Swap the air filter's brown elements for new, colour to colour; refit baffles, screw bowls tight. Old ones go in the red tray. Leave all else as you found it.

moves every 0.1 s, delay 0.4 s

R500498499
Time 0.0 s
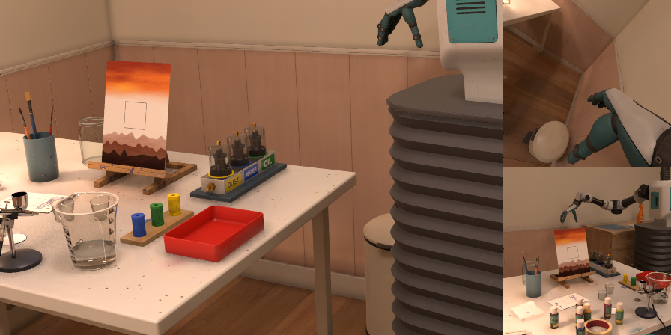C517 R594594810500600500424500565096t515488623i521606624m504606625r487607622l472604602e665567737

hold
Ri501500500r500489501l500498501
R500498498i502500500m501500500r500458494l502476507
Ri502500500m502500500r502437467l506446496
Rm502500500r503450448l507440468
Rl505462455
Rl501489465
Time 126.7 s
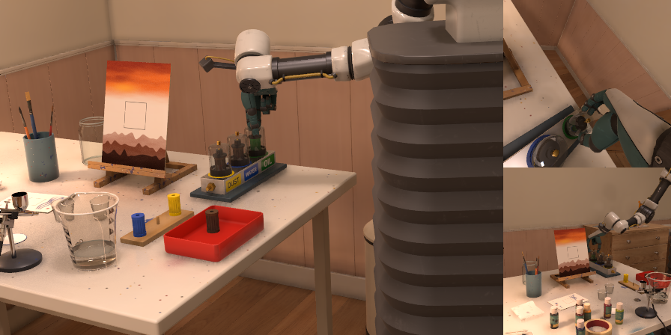C517 R493620710500600500510500599038t510521624i525573625m508575626r490543556l478541551e567567653

R502497499500507499500
R501497499500508500500t515531490i496483496
R501498499500508500500
R500497499500508500500t516531490m499485495
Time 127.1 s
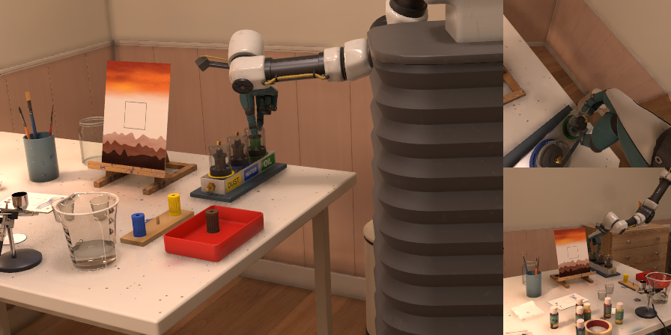C517 R493620710500600500521500598038t509521624i525573625m507575626r490543556l478541551e563567652

R500498499500500500500
Rt518532490
hold
hold
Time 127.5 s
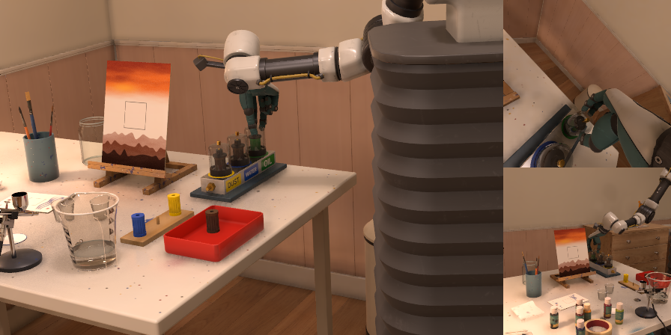C517 R494620710500600500531500595037t509521624i526573625m506573625r490543556l478541551e559567651

hold
Rt516531490i496482495m500486495
R500498499500503500500t509515497i497492498m500493498
Rt500499500i500501500m499500500
Rt500498500i500503500m500502500
R500496499500500501500t501496500i500504500m500504500
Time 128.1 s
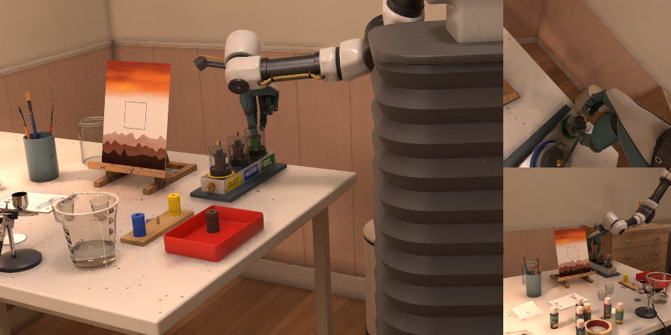C517 R494620710500600500528500596038t510521624i525573626m506573625r490543556l478541551e560567651

R500489499t503493500i500506500m500507500r500498502l500499501
R501482499t504495500i499504500m500506500r500499504l500499503
R501478499500501499500t504498500i499501500m500502500r500498507l501497504
R500477498500502499500t503501500l501499505
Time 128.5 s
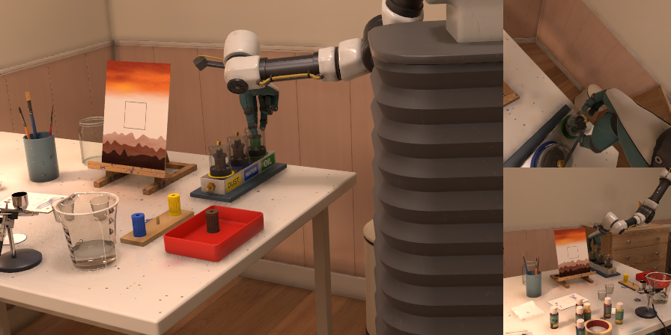C517 R494620710500600500529500596043t509518624i525576626m506575625r490543556l478541551e560567651

R496480493500505500500r500500504
R492485486500509500500r500500502l500500502
R487492475500510500500r500500502l500500502
R482498468500510500500
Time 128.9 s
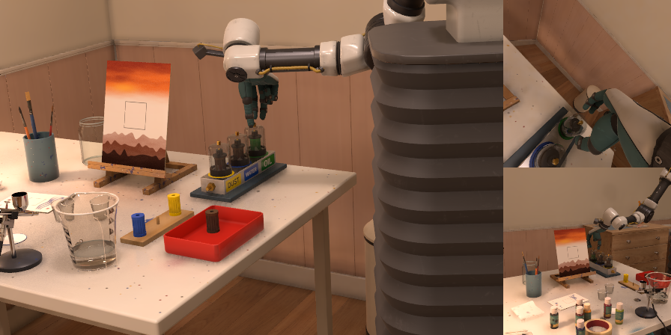C517 R494613710500600500530500596052t514513624i524580625m506580625r490541561l478539554e561566653

R482501468500510500500l501500502
R485502474500509500500r500499501
R492501485500505500500l500500501
R498499494500502500500
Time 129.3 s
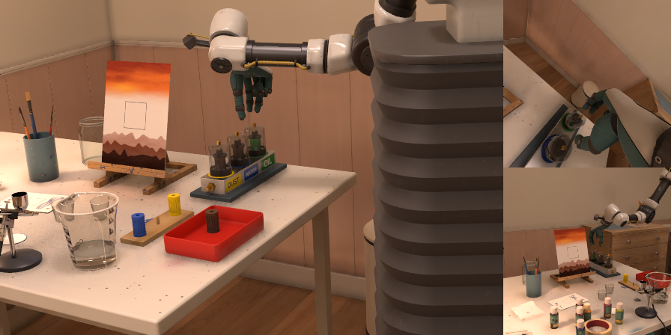C517 R489608703500600500541500591051t515514624i524580625m506580625r490541564l478539558e555566650

hold
hold
R502500499
R503504499
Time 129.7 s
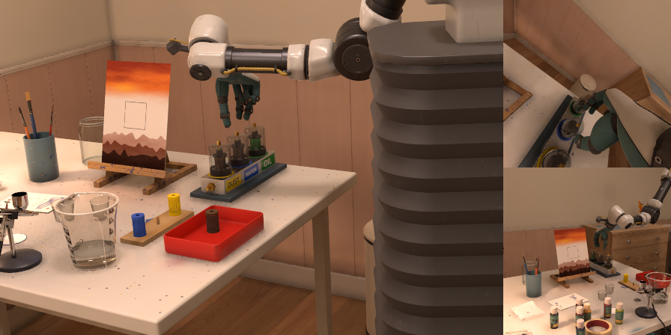C517 R483609694500600500550500586051t515514624i524580625m506580625r490540566l479539559e545566641

R502513499
R501520499
R501520499
R501516499
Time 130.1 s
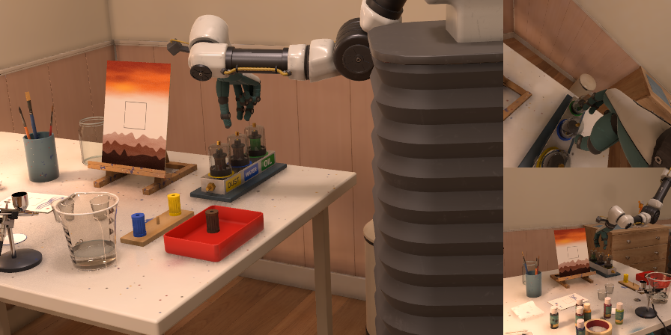C517 R484610694500600500551500586051t515514624i524580625m506580625r490540566l478539560e545566641

R501509499
hold
hold
hold
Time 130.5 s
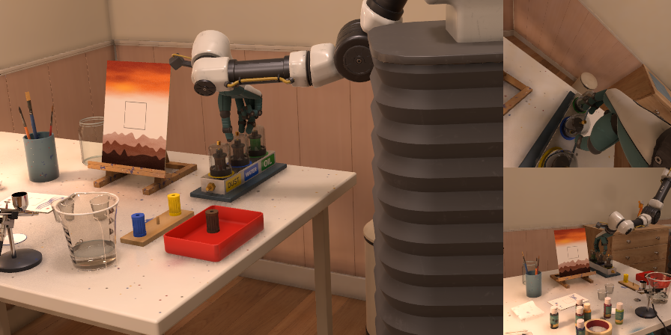C517 R484619694500600500551500586051t515514624i524580625m506580625r490540566l478539560e546566639

R500498499t500510501i499495500m501490500
R500498499500499500500
R500498499500498500500t500499500i500495500m500495500
R501498499500496500500i500495500m500500499
R501498499500493500500t501509498i500497499m500495498
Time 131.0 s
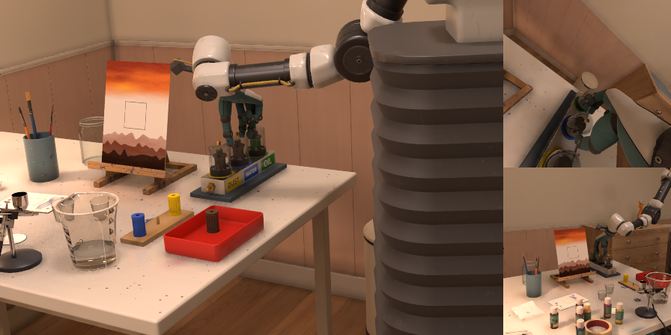C517 R484620694500600500551500586051t515514624i524580625m506580625r490540566l478539560e545566639

R500498499500490500500t502524495i499491498m500489497r500500498l501501498
R500498499500487500500t503534490i498485496m499484495r500500497
R500498499500487500500t502535489i498483496m499483494r500500497l501500497
R500498499501492500500i499482496r500500497l500500498
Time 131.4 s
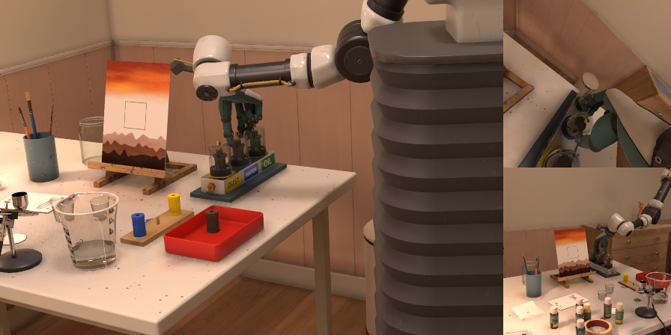C517 R484620694500600500547500588044t515516624i524574626m506574625r490540566l478539560e547567639

Rr500500497l500500498
R499498500500499500500t498534490r500500497l500500498
Rr500500497l501501498
hold
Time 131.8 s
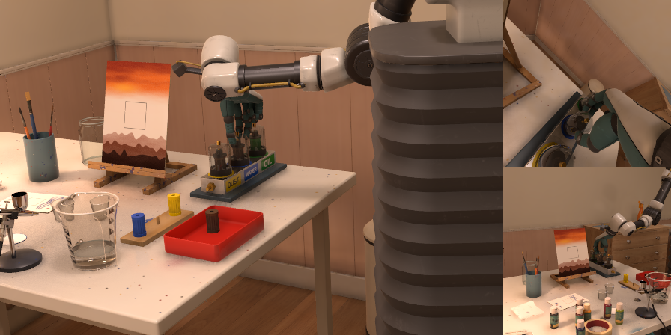C517 R484620694500600500531500595039t518520624i523574625m505572625r490540563l479540557e551569639

R500498500500497501500t497533490i498483496m501485495r500501497l500501498
R500498500500487501500t496532490i498484496l500500498
R499498500500474500500t495531490m501486495l500500498
R499498500500462500500t495530491i499485497r499501499l500501498
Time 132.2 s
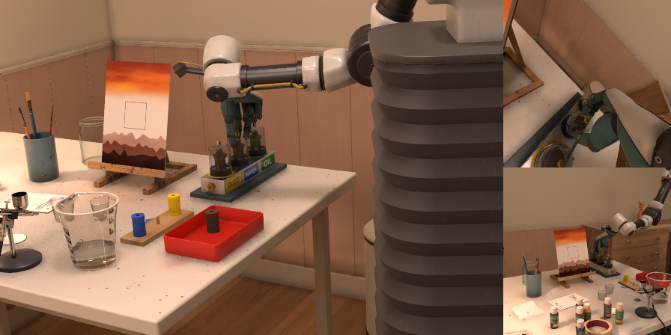C517 R484620694501600500531500595038t518520624i524574625m505572625r490540559l479540554e551569639

R500498499500454501500
R501498499501450501500r500502499
R501498499501450500500t500529492i498486497
R501498499500451500500
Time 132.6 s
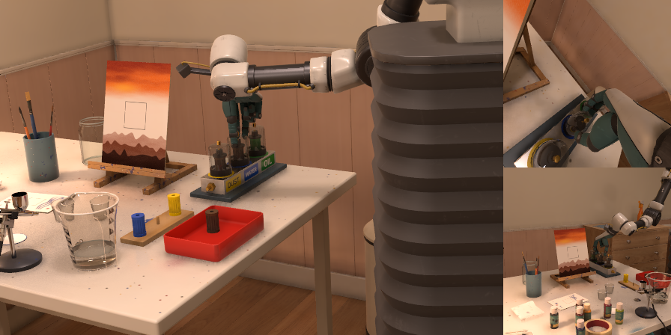C517 R484620694500600499513501599038t518520624i523574625m505572625r490541557l479541552e557570640

R501498499500451500500
R501498499500453500500t502528492m500485495
R501498499499455500500
R501498500499458500500
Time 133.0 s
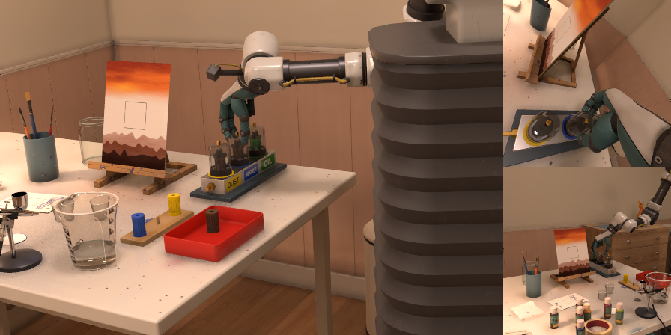C517 R484620694500600500446500584039t512520624i525573625m506573625r490543556l478542551e575570649

R501498500499461500500t504528492
R501498499500462500500
R501499500500462499500
R501498500499462499500
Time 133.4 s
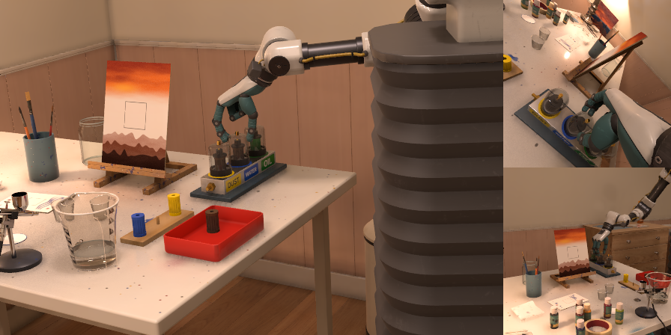C517 R484620694500600500402500522039t512520624i524574625m506573625r490543556l478542551e583560667

R501498499499460500500t502521495i498489498m500488497
R502499500500457500500t502524494i498488497m500487496
R502498500500456499500t503528492i498486497m500485495
R501498499500459499500
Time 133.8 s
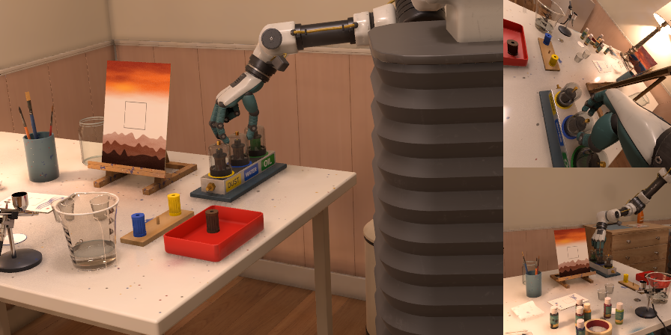C517 R484620694500600501404500473039t513520624i524574625m506573625r490543556l478542551e579555672

R501499499500462499500
R502498498500472499500
R503498498500486499500
hold
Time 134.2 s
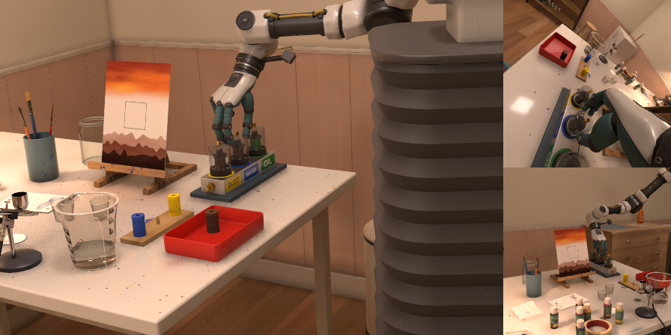C517 R484619694499600501436500423039t515520624i524574625m506573625r490543556l478542551e562552672

R503498499500500499500t500519496i498489498m500489497
Rt500521496m500488497
Rt501523494i498488497m500487496
Rt500511498i499494499m500494498
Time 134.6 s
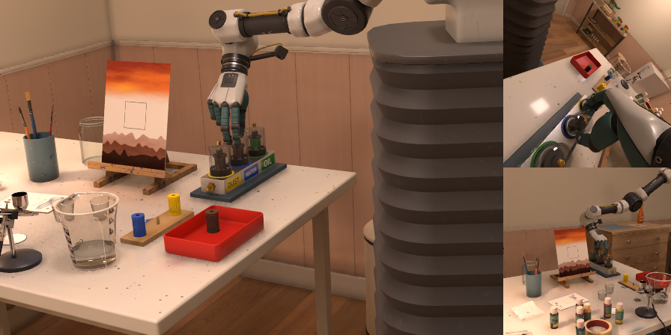C517 R484619694499600500471500404039t516520624i525574625m507573625r490543556l478542551e544548669

R502498499500501499500t501500500i500501500m500500499
R502498499500505500500t501498500i500502500m500502500
R502498498500509500500t501496500i500504500m500504500
R502498499501519500500i500504500
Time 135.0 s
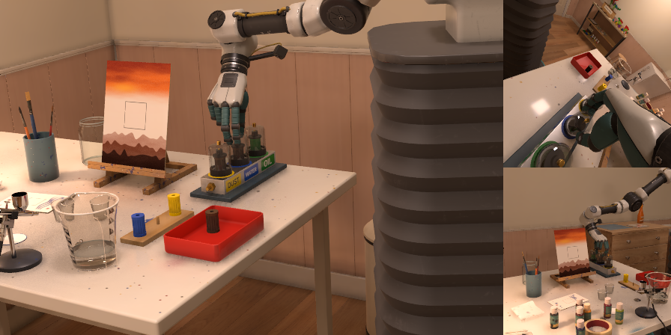C517 R484619694500600500471500404039t515520624i524574625m507573625r490543556l478542551e544547668

R501498499501533500500t500497500i500502500
R502498499500542500500r500498502l500498502
R501498498499542501500i500499500r500498504l500498504
R500498498500542501500r500500504l500499503
